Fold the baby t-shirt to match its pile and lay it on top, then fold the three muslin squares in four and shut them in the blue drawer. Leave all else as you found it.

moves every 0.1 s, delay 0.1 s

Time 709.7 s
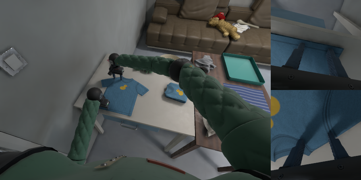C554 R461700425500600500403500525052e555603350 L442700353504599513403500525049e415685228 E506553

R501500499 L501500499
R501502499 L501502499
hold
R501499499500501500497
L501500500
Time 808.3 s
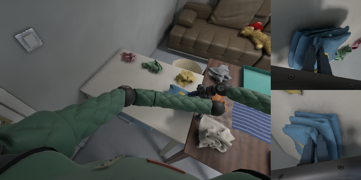C554 R598687373440574531557567452007e683592254 L586687356461571558435434537007e481635335 E506553

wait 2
R500498499 L500498499
R501498499 L501499499
R502499499 L502499499500500499500
R504499499 L503499499499500499500
R504499499 L504499499499500499500
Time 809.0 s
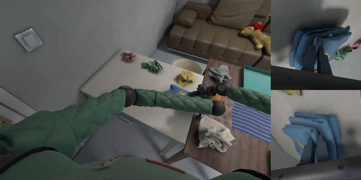C554 R600687372440574531557567452007e683592253 L587687356462572558434435538007e482635334 E506553

R504499500 L504499499
R503499500 L503499499500501499500
R502499499 L502499499
hold
hold
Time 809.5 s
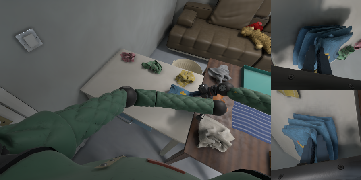C554 R601688372440574531557567452007e683592253 L589688356463573558434435539007e483635334 E506553

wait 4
R499496500500500500517 L499496499500500499517
R499494500 L499495499e505495501
L499496499
R499497499
hold
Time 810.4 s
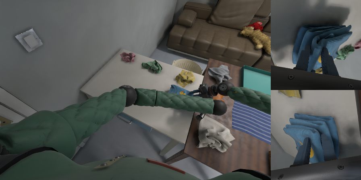C554 R601687373440574531557567452024e683591252 L589687356464573558434436539024e483634335 E506553

hold
R500498498 L500498499
R501498498 L501498498
R502497497 L503497497
R504497495 L504497495
R505497494500500499500 L506497494
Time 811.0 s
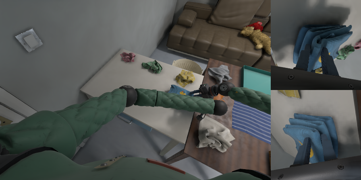C554 R603687372440574531557567452024e684590251 L590687356463573558434436539024e485634334 E506553

R506497494 L506497494499500499500
R506497494 L507497494
R507497494499500499500 L506497494
R506496494 L506496494500500499500
R505496494500500499500 L506496495
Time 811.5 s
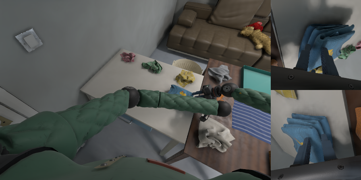C554 R607686369441575530558565451024e685588248 L594686353464574557433437539024e488634332 E506553

R504496495500500499500 L505496495499500499500
R503495496499500498500 L503495495499501498500
R502493499499500497500 L500493496499501497500
R502491501498500497500 L499491497499501497500
R503487503497500496500 L499487496499501495500
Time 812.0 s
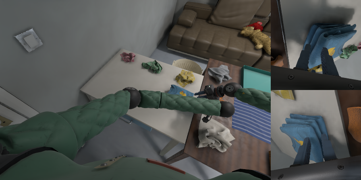C554 R609685368443577530560563451024e685586247 L596685351467576556432439541024e488634332 E506553

R503484504497500494500 L498484495499502494500
R504483504497500493500 L498483494499502493500
R504481505496500493500e499494512 L498482494499502492500e492499506
R503482505496500493500 L498483494499502492500
R503484505497500494500 L497484495499502494500
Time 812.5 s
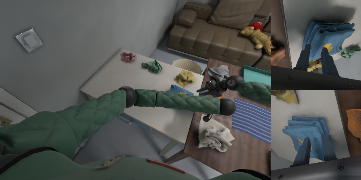C554 R611676371452584524566553447024e686581251 L596676348479581555426450545024e481635335 E506553

R502489503498500496500 L497488496499501496500
R501491502498500497500 L499491497499501497500
R500494501 L499495498
L499498499500500499500
hold
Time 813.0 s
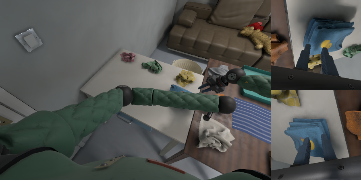C554 R613672372457588521569547445024e686580252 L595672347485583554424455547024e479635336 E506553

hold
hold
hold
L499498499
R498498499
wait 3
L497498500
R499497499501499499500 L494497502500500499500
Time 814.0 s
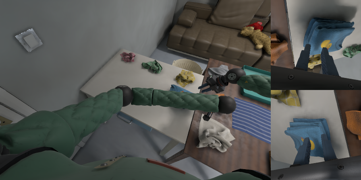C554 R612672372457588522569547445024e686580252 L595672347485583554424455547024e478635336 E506553

R499495499501498499500 L491496505500501498500
R499494499502498500500 L488495508499501498503
R499493499502497500500 L484495511499501498500
R500493498503497500503 L481494513499501497505
R500491498503496500500 L478493515499501497500e477497510
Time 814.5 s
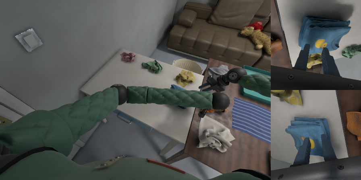C554 R613669372457587523572549450024e687579251 L589670352489584554423459549029e470636339 E506553

R500491498503496499504 L476493516499502496500e474496511
R499490499504495499500 L475493517499502496500
R499490499504495499500 L474493519499502496504
R500489498504495499500 L473493520499502496500
R501489498505495499503 L472494521498502496500
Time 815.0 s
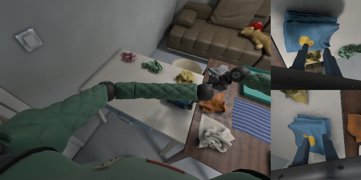C554 R613666372456586524576550458028e688578249 L577667361496585552422465552033e456635343 E506553

R501489498505494500500 L473494521498501496500
R500490498505494500500 L474495520499501497500e472495506
R499490499505494499500 L476496520499502497500e474494506
R499490499505494499500 L477496520499502497500e475495504
R500491499505494499500 L477498520498501498500e477496502
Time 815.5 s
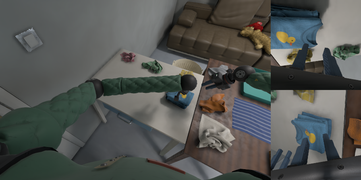C554 R614660371454584528581553473031e689575246 L563665374504587549422472556033e435633346 E506553

R500492498505495499504 L478499520498501498500e479496502
R500492498505495499500 L478500522499501498500e479496502
R499493499505495499500 L479500524499502498500e480496502
R498494499505494499500 L479500526498502497500e480495502
R497495499505494498500 L478500528498501497500e481494502
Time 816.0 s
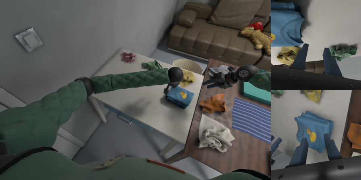C554 R614657371452583530584553486035e690573244 L552666386509588546422477559033e422630347 E506553

R497494498506494498500 L478501530498501498500
R496494498506494499500 L479501531498502498500
R494495497506493499500 L479501532498502498500
R493495497507493498503 L479502532498501498500
R493495497507493497500 L480502533498501498500
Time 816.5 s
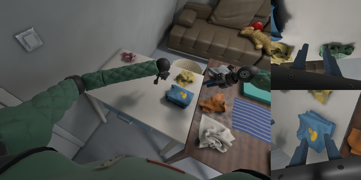C554 R613656370451581533586552501035e690573242 L543667401513590543423482561033e414628347 E506553

R492495497507492497504 L480502535498502498500e491491503
R490495496508492498500 L480502535498502498500e493491504
R490495496508492498500 L480502535498501498500e495492504
R490495496508492497500 L480504534498501498500e497494503
R489494496509492497500 L481503534499502498500e499494504
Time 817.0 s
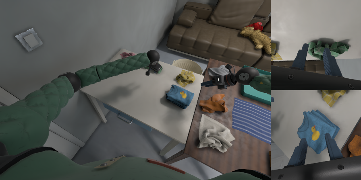C554 R609654369450578537586546520039e690572240 L533669420517591538424487564033e407624348 E506553

R488495496509492497503 L482503534499502498500e502494504
R487496496509491497500 L482503534498501498500e505494505
R486495496509491496500 L482503533498501498500
R486496495509492496500 L483505530498501499500
R487495495509492496500 L484504530498501499500
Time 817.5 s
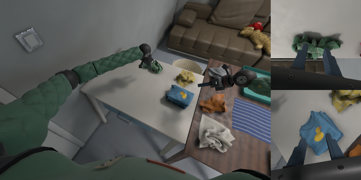C554 R603652367449575542584536540042e691572239 L524672438521592534426492566033e405621350 E506553

R486495495509492496500 L484503530499501499500
R486496495509492496503 L485504528499501499500
R486496495509492497500 L485504525499501499500
R485495495509492496500 L485504524499501499500
R485495495509493496503 L486504522499501499500
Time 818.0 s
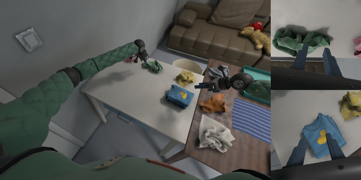C554 R596651365447571547579520558045e691572238 L515676455523592531427496568033e408618352 E506553

R486496495509493496500 L487504520
R486497495509493496500 L488505517499501500500
R486497495509493496500 L488505516
R486496495508493496500 L489506515499500500500
R487496495508494496500 L489507514499500500500e516495506
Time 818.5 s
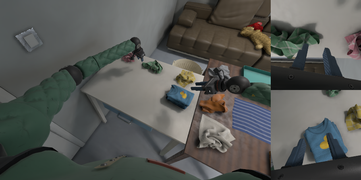C554 R589650363446567551571504570046e691573238 L510679465524593528428497569033e412616354 E506553

R487496496508494496503 L489508514
R487497496507494496500 L488509514499501500500
R488497496506495497500 L489510512
R489497496506496497500 L489511513499500500500
R490497496506496497500 L490511512499500500500
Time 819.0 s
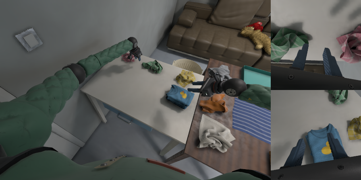C554 R584648362445564553564492576049e690575239 L505685472524593526429499570033e416615355 E506553

R490497496506496497500 L490510511
R491497496505496497500 L491510510
R491497497505497497500 L492510509499500500500
R492498497504497498500 L493509508
R494498497503498498500 L494507506
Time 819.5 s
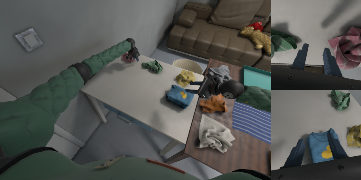C554 R579648360445562556558480579049e690576239 L500692479524594524429501570033e424614357 E506553

R495498498502499498500 L495505504500501501500
R495498498502499499500e499502507 L495502503
L497500501
L498499500
hold
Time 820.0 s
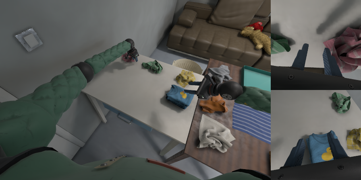C554 R578648360445561557556477579049e690576240 L499694480524594524429500571033e427614357 E506553

hold
hold
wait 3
Re499507504 Le512501504
Re500510504 Le509505504
R498498498e500511503 Le508508504
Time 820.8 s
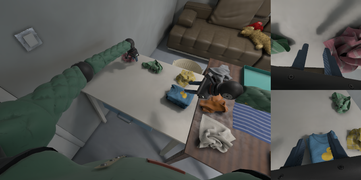C554 R578646360445561557556477579049e690575240 L499693481524594524429500571033e427613358 E506553

Re500511503 L499496499e508508504
R499497499e500514502 Le507509504
Re500516502 Le506511504
Re500517503 Le506513505
Re500517503 Le506514505
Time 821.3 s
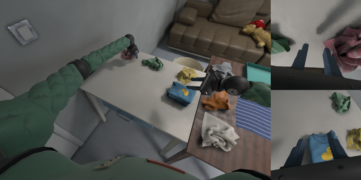C554 R578636360445561557556478579049e691571238 L499683481524594524429500571033e422610359 E506553

R498498499e500518503 Le506514505
Re500518502 Le506513505
Re500517503 Le506512505
Re500518503 Le507512505
R498499499e500517503 Le508511504
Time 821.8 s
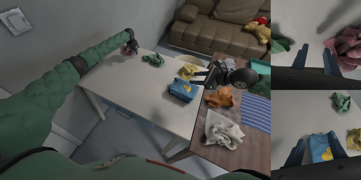C554 R578624360445561557556477579049e692567237 L499671481524594524429500571033e418606360 E506553

Re500515504 Le508509504
Re500514504 Le509508504
R499499499e500512504 L499499499e509507504
R499499499e499509505 Le510504503
Re499508505
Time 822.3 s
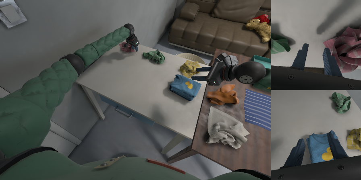C554 R578618360445561557556477579049e692565236 L499665481524594524429500571033e417603361 E506553

hold
hold
hold
L499500499499500501500
L499501500498500502500
L499502501497500504500
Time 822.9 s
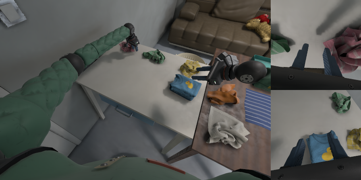C554 R578618360445561557556477579049e692566236 L499664481523595523429500571033e417603361 E506553

L498503501496500505503
L499503502496500506500
L498503502495500507500
L498504502495500507500
L498504502496500506500
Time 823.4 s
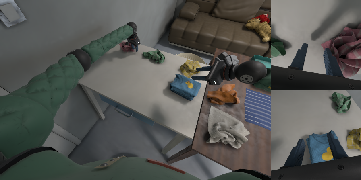C554 R578618360445561557556477579049e692566236 L498667483512598514430498571036e429599364 E506553

L497503502497500505500
L496502501498500504500
L496502501
L495501502
L495500502
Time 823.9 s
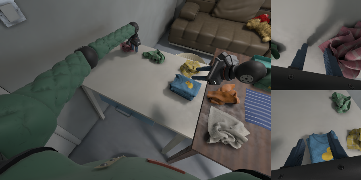C554 R578618360445561557556477579049e692566236 L497670484506599511430496571036e436596365 E506553

L495500502
L496500501
L497500500
L498501499
L499501499
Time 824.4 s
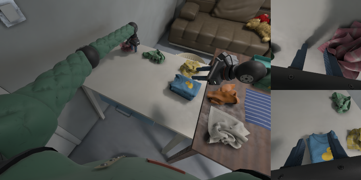C554 R578618360445561557556477579049e692566236 L496671486506599511430496571036e438596366 E506553

L499501498
L498501498
L498501498
L498502497
hold
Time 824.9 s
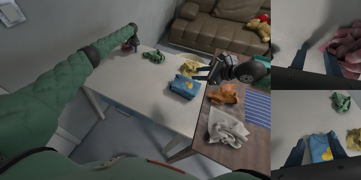C554 R578618360445561557556477579049e692566236 L496672486506599511430497571036e439596366 E506553

hold
L497502498500500500494
L496502499500500500488
L495502500
L496501500500500500494
L495501500
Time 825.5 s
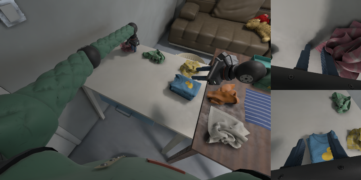C554 R578618360445561557556477579049e692566237 L495672487506599511430496571018e440595366 E506553

L496502500500500500494
L495501500
L496502499500500500495
L496502499
L497502499
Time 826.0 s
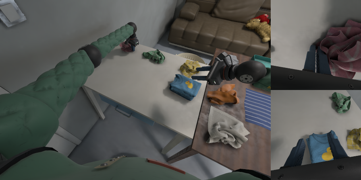C554 R578618360445561557556477579049e692566237 L494671488506599511430496571004e441595366 E506553

L496502500
L496502499
L496502498
hold
L497502497500500500495
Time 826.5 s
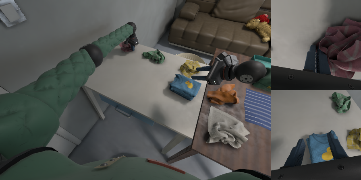C554 R578618360445561557556477579049e692566237 L493671489506599511430496571004e442594367 E506553

hold
hold
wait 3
L499501496
L499499494
L501496493501500500500
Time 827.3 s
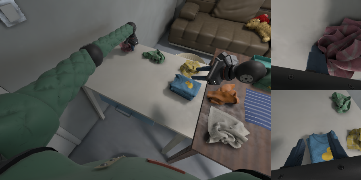C554 R578618360445561557556477579049e692566237 L493671489506599511430496571000e442594366 E506553

L502493491502500499500
L504489489503500499500
L503487488503500500500
L505486487503500500500
L505486487503500500500
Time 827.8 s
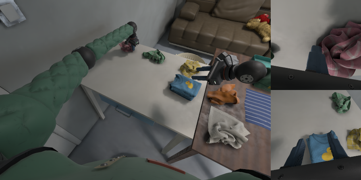C554 R578618360445561557556477579049e692566236 L495668485506599515430494571000e432597365 E506553

L504486487504500500500e490500500
L505486487504500500500
L504486488503500500500
L504487488502500499500
L504488490502500499500
